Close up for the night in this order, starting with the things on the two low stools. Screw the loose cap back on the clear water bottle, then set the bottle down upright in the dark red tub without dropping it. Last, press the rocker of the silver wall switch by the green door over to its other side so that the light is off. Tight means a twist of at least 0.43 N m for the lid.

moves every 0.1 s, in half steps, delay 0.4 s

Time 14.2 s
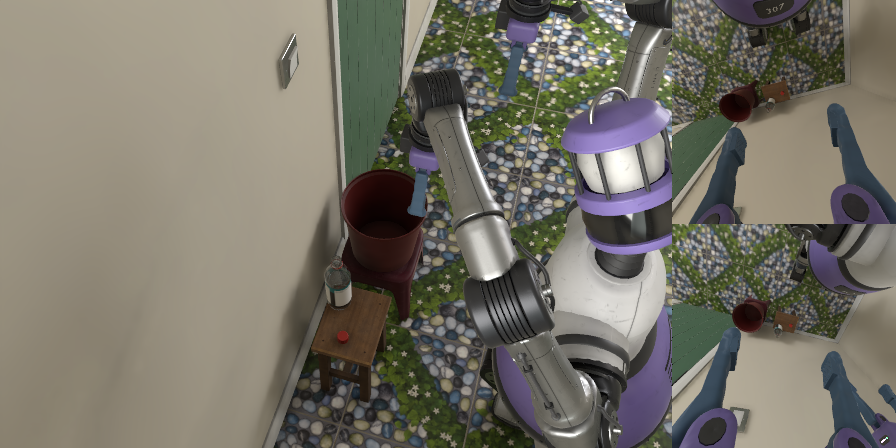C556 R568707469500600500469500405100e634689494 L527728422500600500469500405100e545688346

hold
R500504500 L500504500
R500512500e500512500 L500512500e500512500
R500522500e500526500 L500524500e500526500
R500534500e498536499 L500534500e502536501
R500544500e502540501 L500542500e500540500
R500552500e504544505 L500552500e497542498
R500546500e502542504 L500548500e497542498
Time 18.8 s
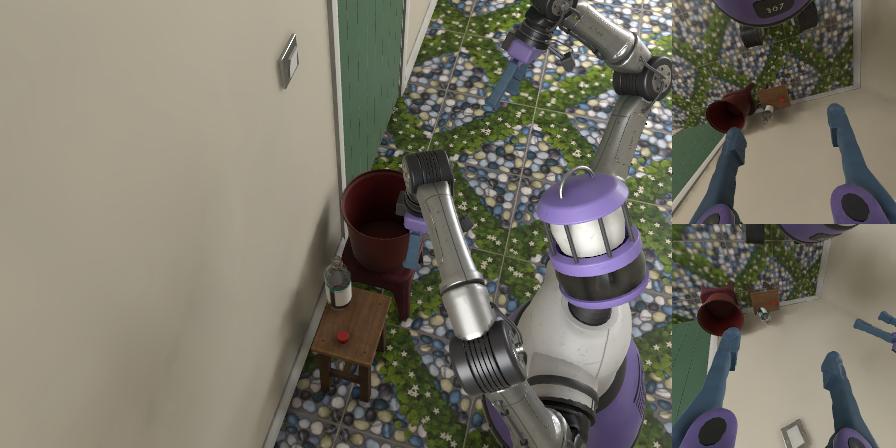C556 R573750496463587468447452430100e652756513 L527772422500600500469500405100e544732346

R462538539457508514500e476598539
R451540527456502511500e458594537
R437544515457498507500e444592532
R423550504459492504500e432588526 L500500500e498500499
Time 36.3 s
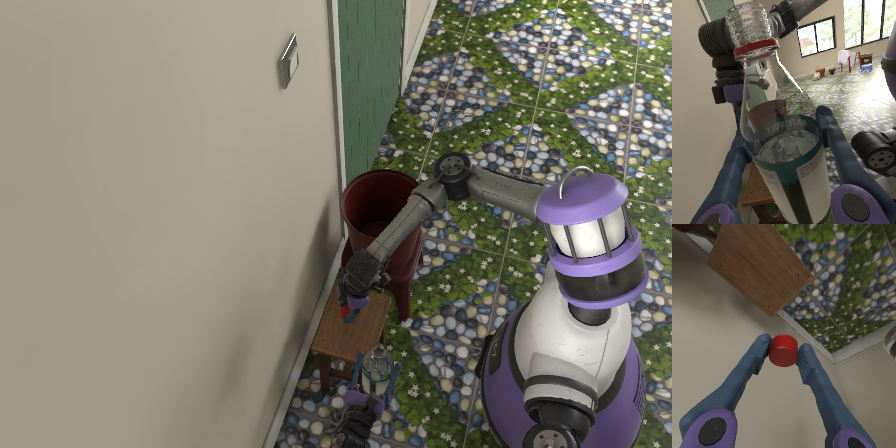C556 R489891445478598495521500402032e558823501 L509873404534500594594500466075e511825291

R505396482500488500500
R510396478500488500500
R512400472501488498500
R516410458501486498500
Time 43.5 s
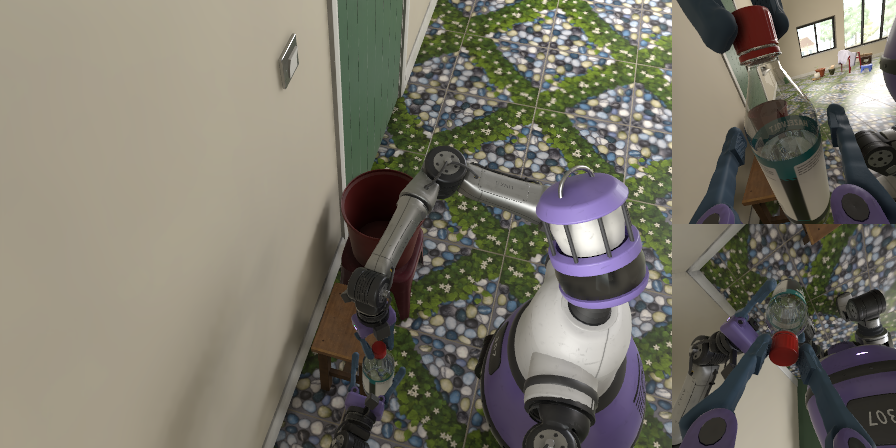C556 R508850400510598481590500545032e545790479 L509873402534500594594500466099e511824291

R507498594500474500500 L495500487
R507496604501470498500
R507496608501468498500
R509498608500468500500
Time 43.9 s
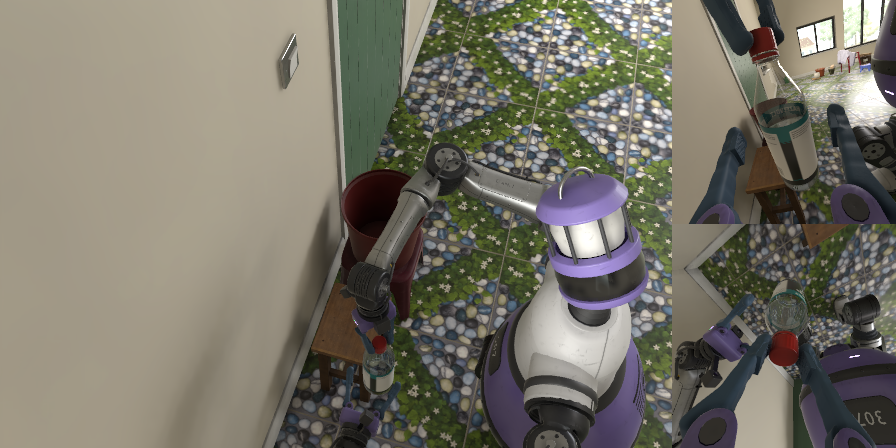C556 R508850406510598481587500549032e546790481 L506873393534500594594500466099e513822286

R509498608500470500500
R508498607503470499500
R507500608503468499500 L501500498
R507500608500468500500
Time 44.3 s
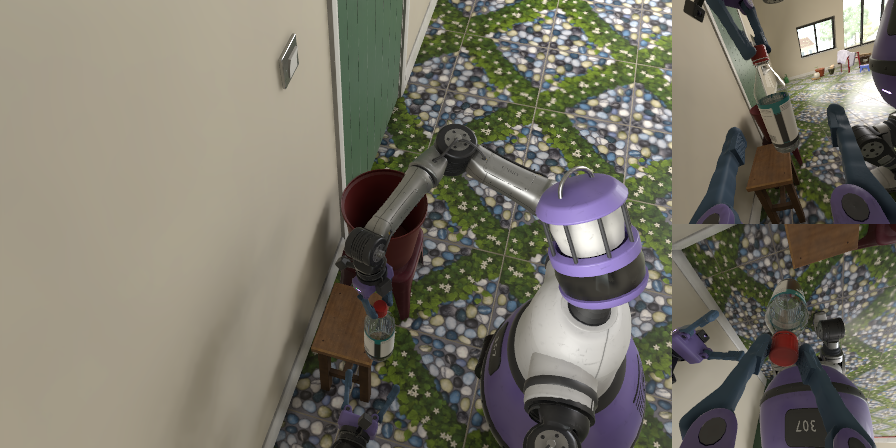C556 R510850429515598484573500568032e553792496 L505873392534500594594500466099e514821285

R507498608500470500500e541500540
R508498607503470499500e540494534
R508498607503468499500
R507500608500468500500
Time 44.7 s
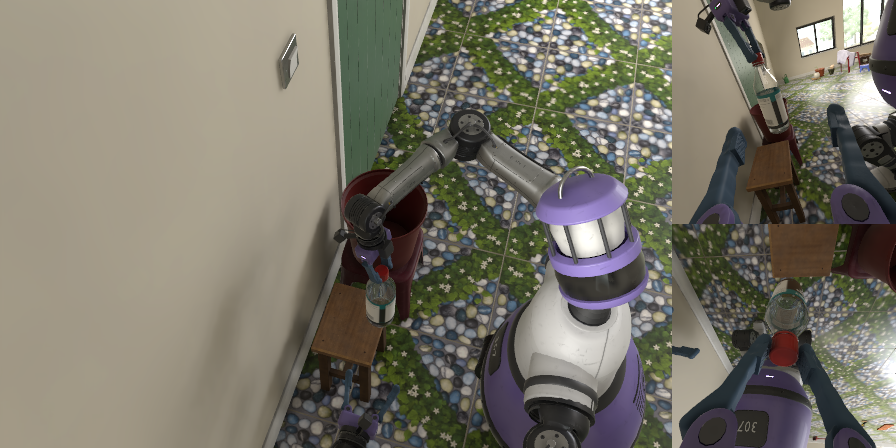C556 R512851453518598488554500584032e563794509 L505873392534500594594500466099e514821285

R507500608500470500500
R508498607500470500500
R508498607503468499500
R508498607502468501500
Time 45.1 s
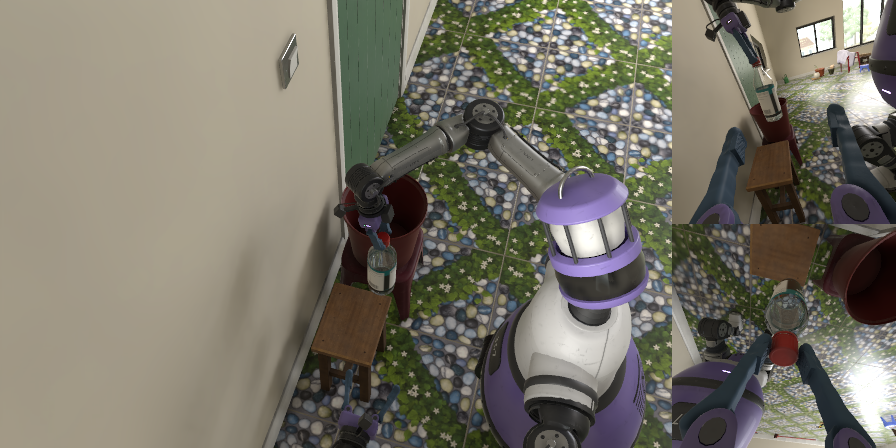C556 R513851478521598493533500594032e572794517 L505873392534500594594500466099e514821285

R506498605500468500500
R505498607500468500500
R507498608503468499500e514496507
R506498605502468501500e511492505
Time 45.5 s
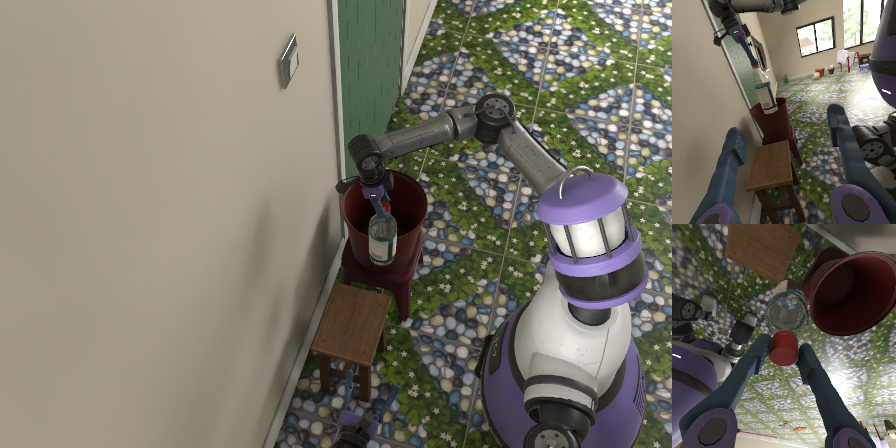C556 R515852502522598498510500600032e580796523 L505873392534500594594500466099e514821285

R506502605502468501500
R506512603502466501500
R504532587502464501500
R503550567502464501500
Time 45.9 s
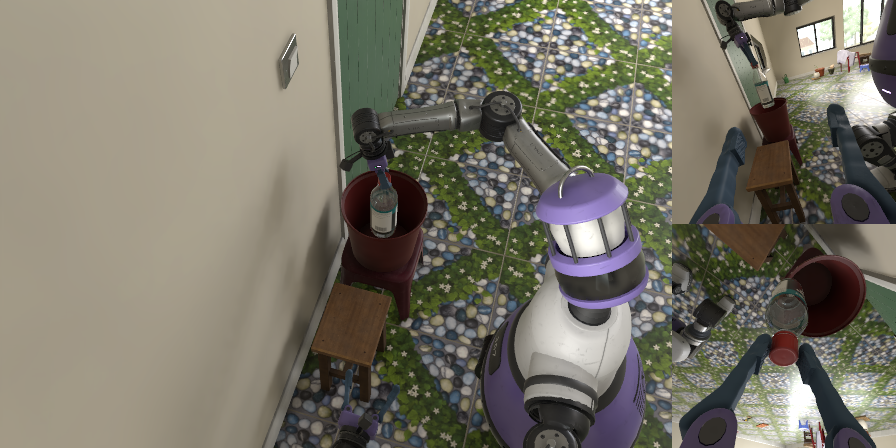C556 R517852526522598503485501599032e584796525 L505873392534500594594500466099e514821285

R501572544503464499500
R499590523502464501500
R497600508500464500500
R499602502500464500500
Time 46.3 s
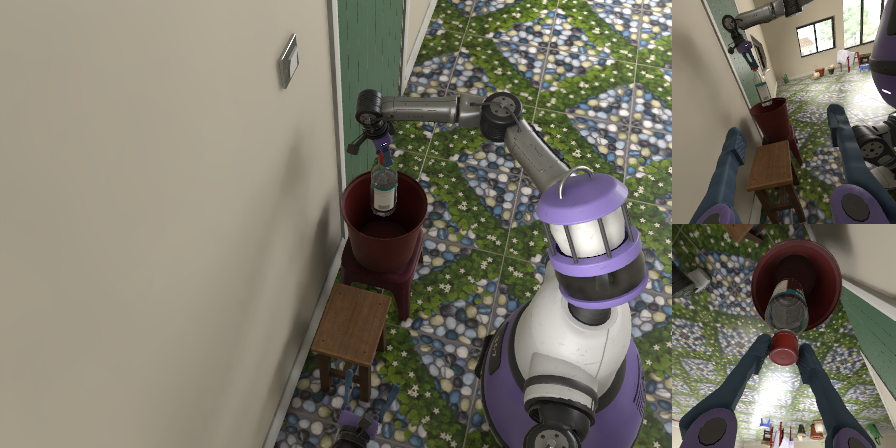C556 R518858547520598508460500592032e585798526 L505873392534500594594500466099e514821285

R498602499500466500500
R498602499502466501500
R498602499502466501500
R498600499499468502500
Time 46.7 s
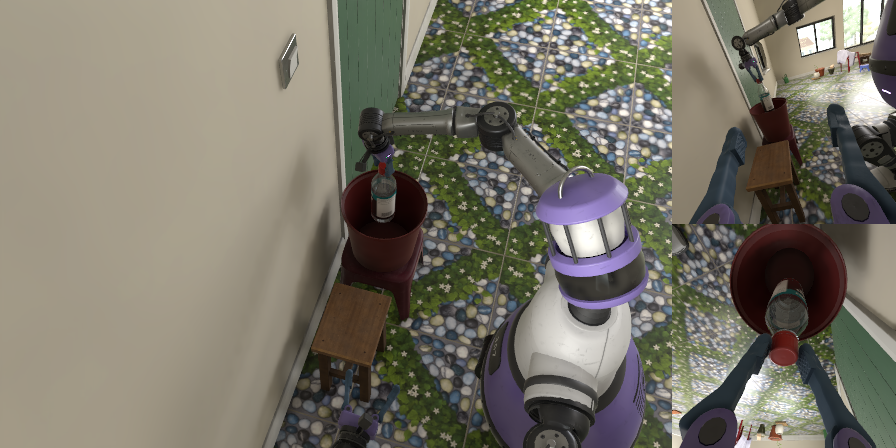C556 R518879552517598514436500577032e585806526 L505873392534500594594500466099e514821285

R500584500499472502500
R500564500502478501500
R498532499502488501500
R498506499
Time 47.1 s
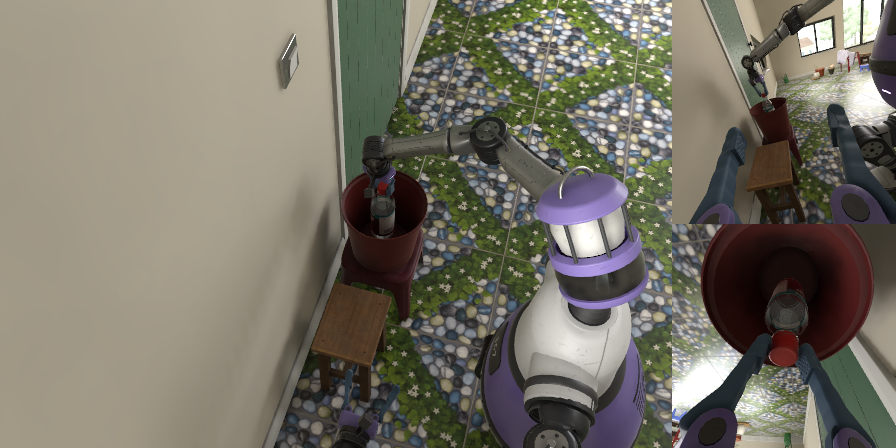C556 R518903552513598518418500558032e583817524 L505873392534500594594500466099e514821285

hold
R500496500
hold
R500502500
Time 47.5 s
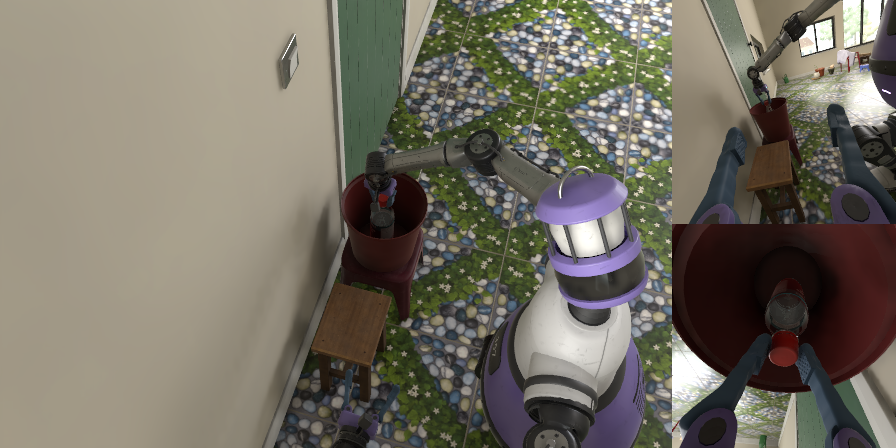C556 R518915552510598519411500546032e581824521 L505873392534500594594500466099e514821285

R500510500
R500516500
R500520500
R500520500
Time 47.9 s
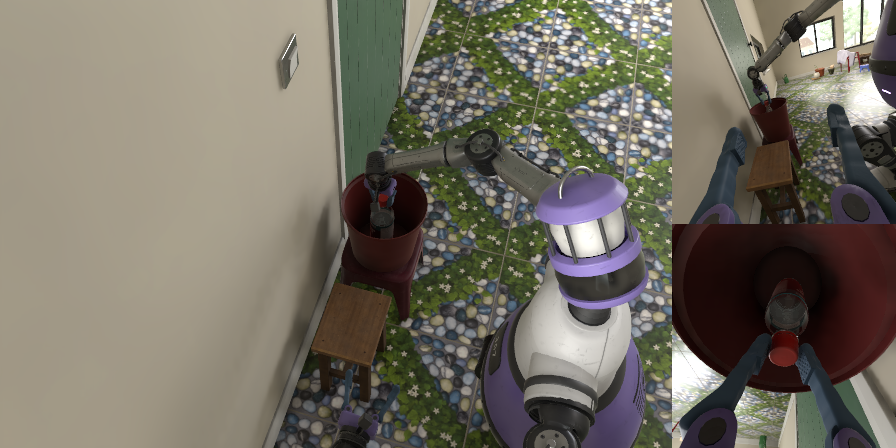C556 R518915552510598519411500546032e581824521 L505873392534500594594500466099e514821285

R498518499
R500512500
hold
R501504498
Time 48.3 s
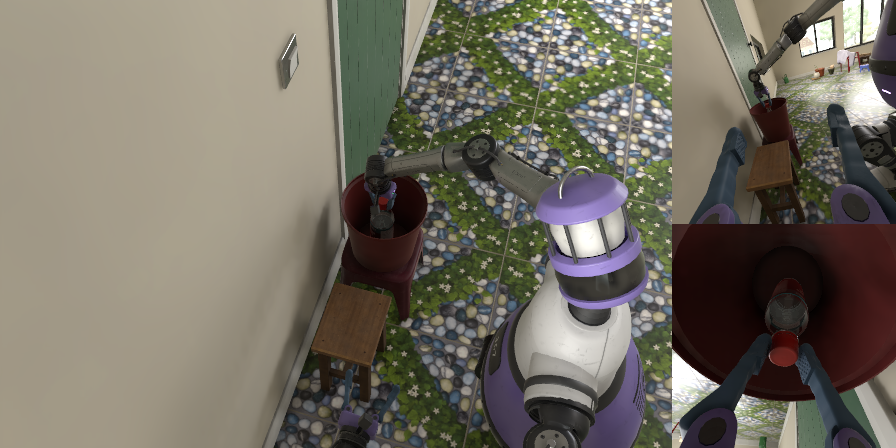C556 R518920552510598519411500546032e579827519 L505873392534500594594500466099e514821285

hold
hold
R500506500500500500523
hold
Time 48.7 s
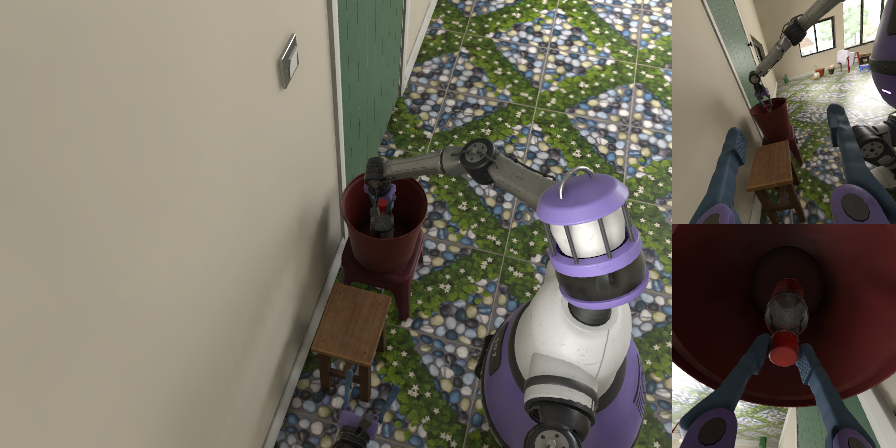C556 R518922552510598519411500546032e578829518 L505873392534500594594500466099e514821285

hold
hold
R502488501
R500466500
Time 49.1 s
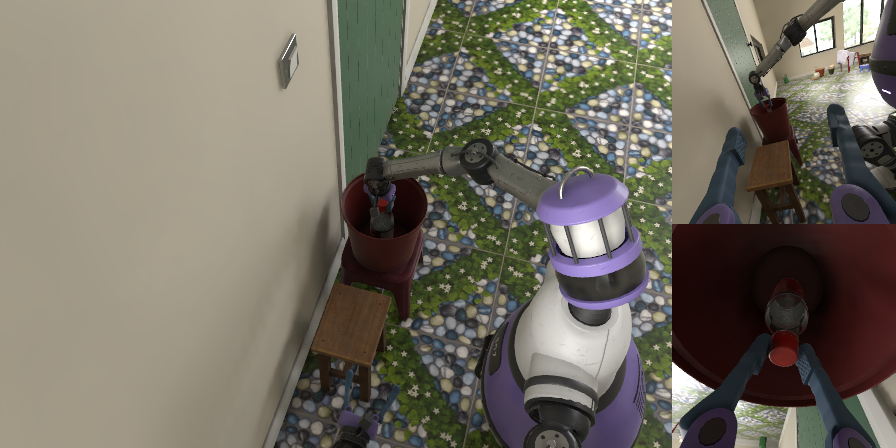C556 R518922552510598519411500546039e578829518 L505873392534500594594500466099e514821285

R498438499e515454524
R499414494
R498400489497504505500
R494398484492514516500
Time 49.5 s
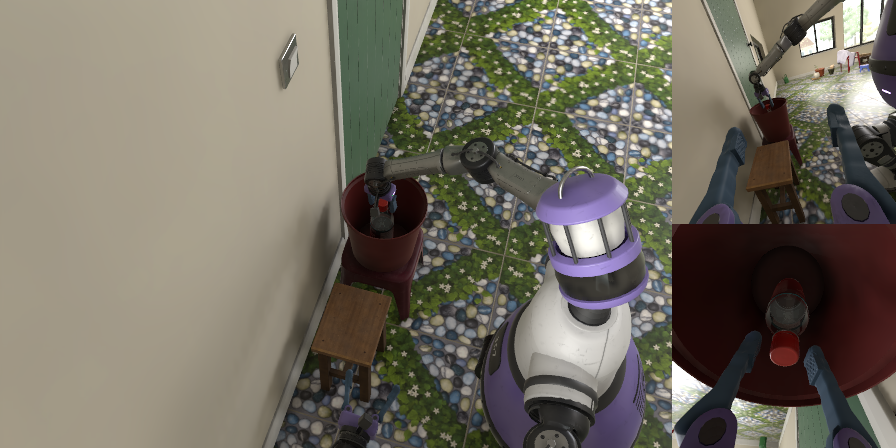C556 R518921552510598519411500546055e578829518 L505873392534500594594500466099e514821285

R488400478489518524500
R486400474488520525500
R487402472488520525500
R487402472488520525500
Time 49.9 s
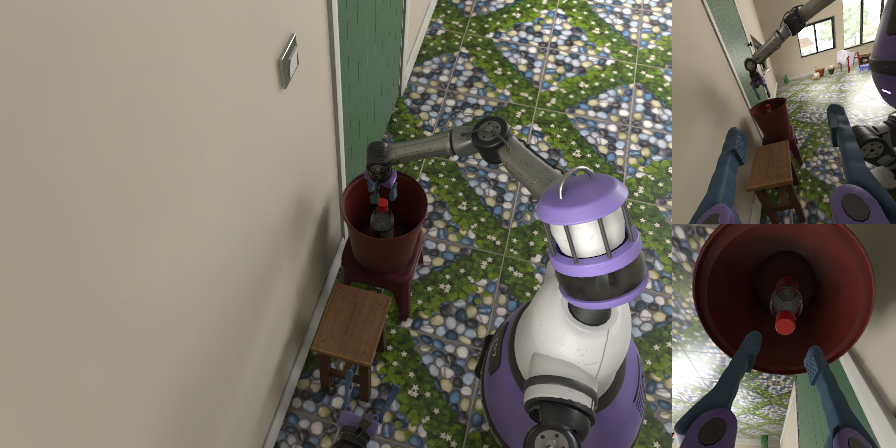C556 R517901551506598518413497549055e584817525 L505873392534500594594500466099e514821285

R486400471488520525500
R486400471488520525500
R485400473489518524500
R483400474489518524500e535474505
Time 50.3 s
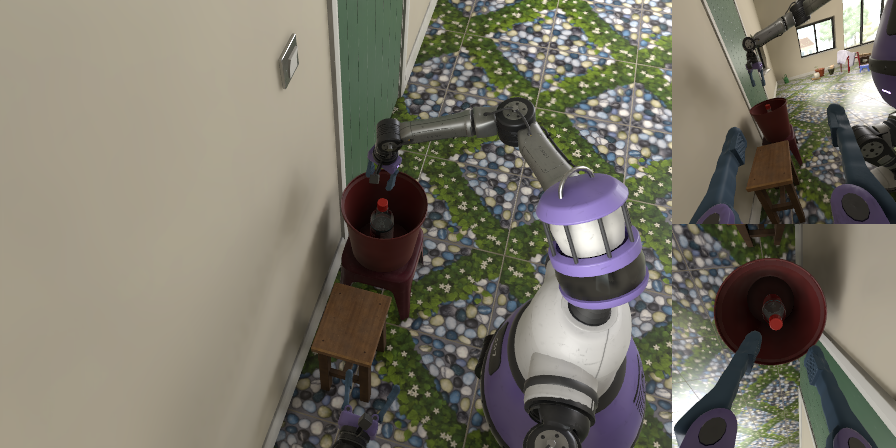C556 R514879545489599510423485562055e597808531 L505873392534500594594500466099e514821285

R483402474488520525500
R482400476489520527500
R480400477489520527500
R478400478488518525500
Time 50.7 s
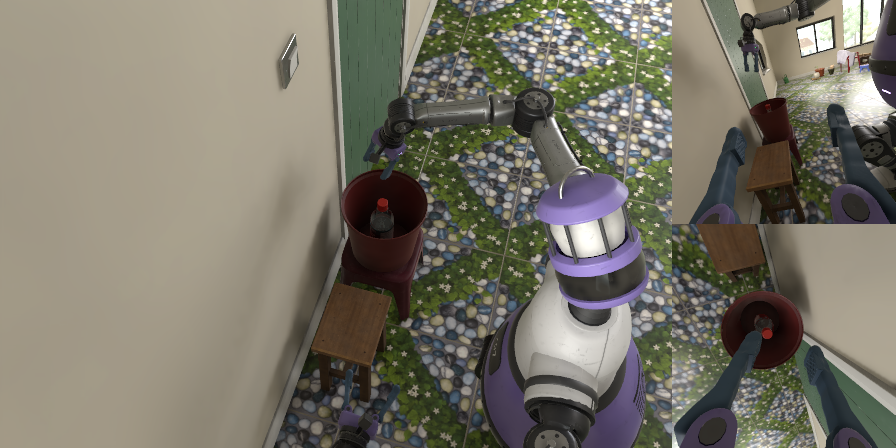C556 R511856538470595505437477574055e607803533 L505873392534500594594500466099e514821285

R478400478488518525500
R478398478489520527500
R476398479490518525500e499476497
R473400482490518525500
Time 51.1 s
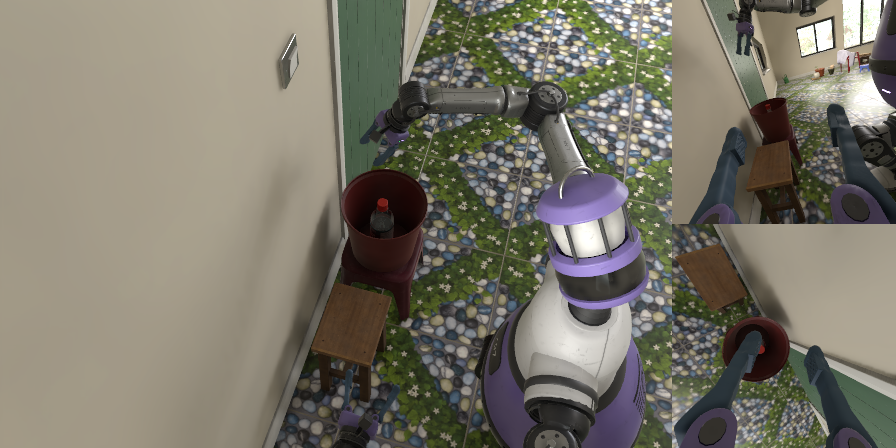C556 R507833533452588503455472585055e612798534 L505873392534500594594500466099e514821285

R472400484489520527500
R472400484489518527500
R472398484490518525500
R472398484490520525500
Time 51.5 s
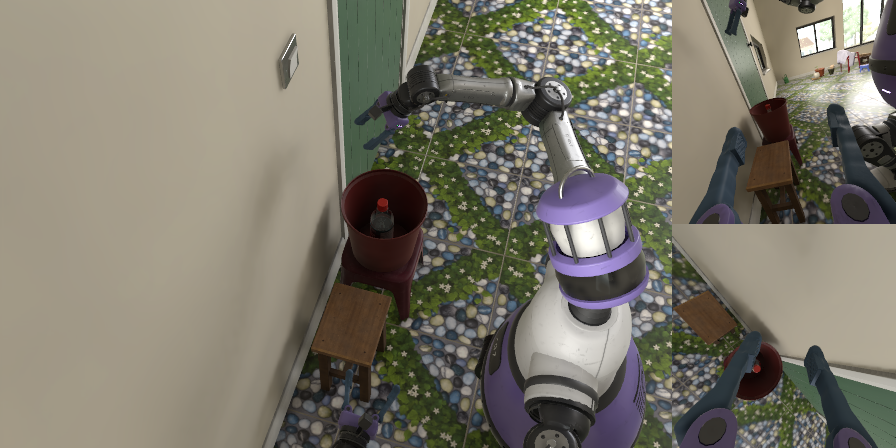C556 R502810528436577504473473592055e613794534 L505873392534500594594500466099e514821285

R471400485489520527500e476466489
R471398485489518527500
R474398485489518527500
R474400485489520527500
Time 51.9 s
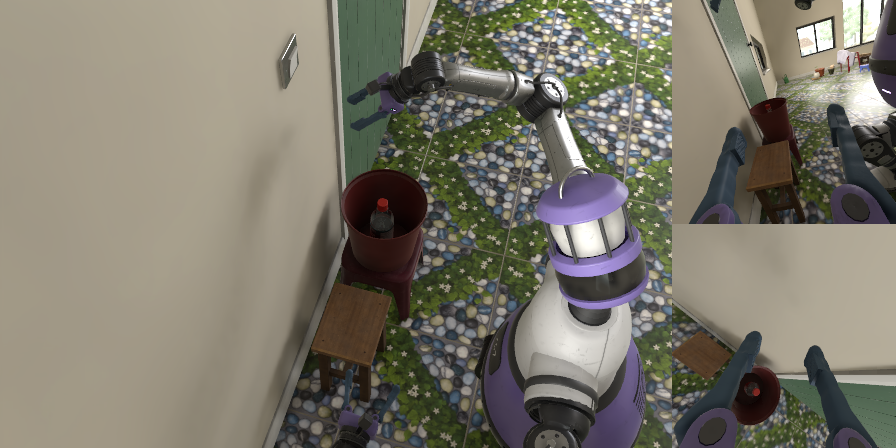C556 R496787525423564509493477597055e609789533 L505873392534500594594500466099e514821285

R473398487489520527500
R472398484490518525500
R476406486492518523500
R479420488493516522500
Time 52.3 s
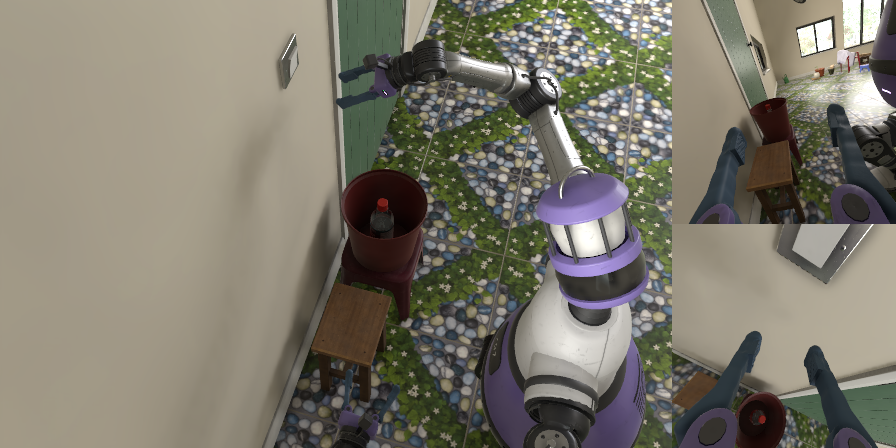C556 R489765521414548516511486598055e603782530 L505873392534500594594500466099e514821285

R486446493494510516500e485474483
R495478497
R500496500501502503500
R499502502
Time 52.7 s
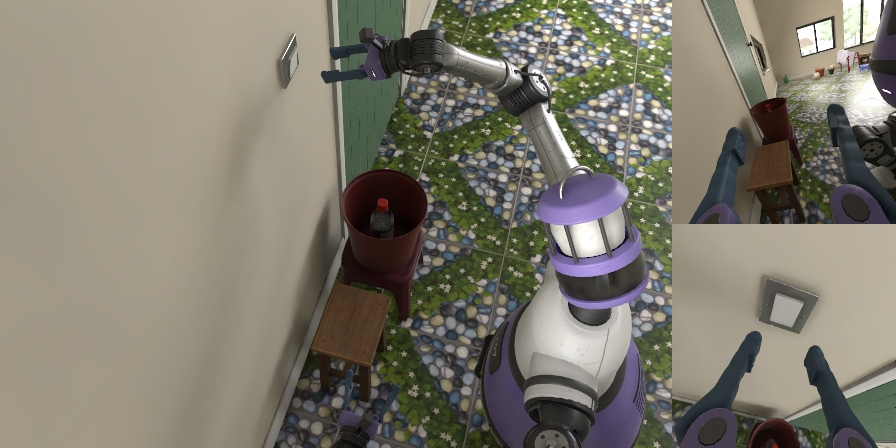C556 R484743518410534526526497596055e595774524 L505873392534500594594500466099e514821285

hold
hold
R489506502500500500460
R475514505500500500460
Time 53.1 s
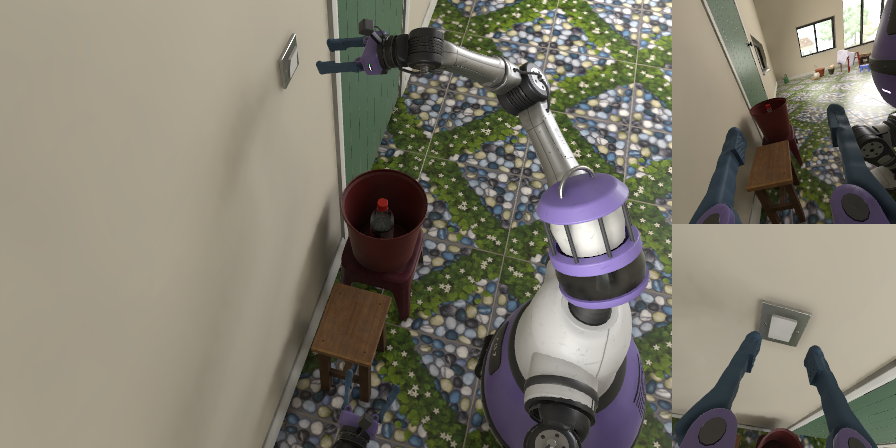C556 R482738517409530529530500595055e593771522 L505873392534500594594500466099e514821285

R462520506500500500460
R458522508500500500460
R460516509500500500482
R466510508
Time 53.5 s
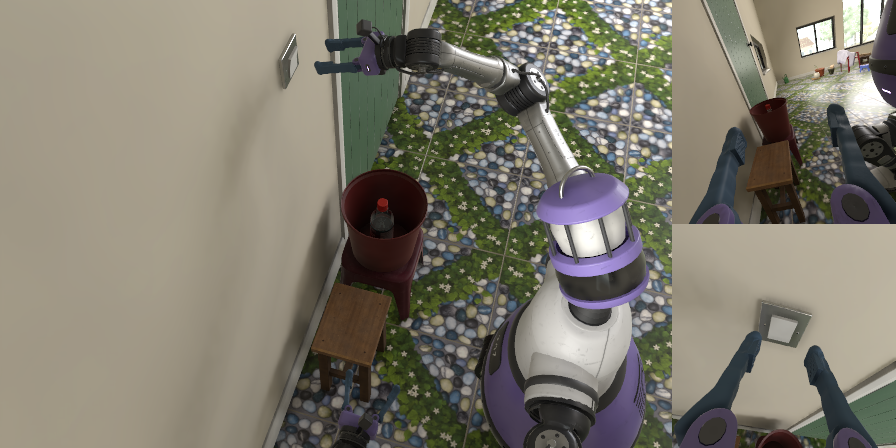C556 R481739518409530529530500595052e592771522 L505873392534500594594500466099e514821285

R474504507
R479502505
R481500507
R484500506
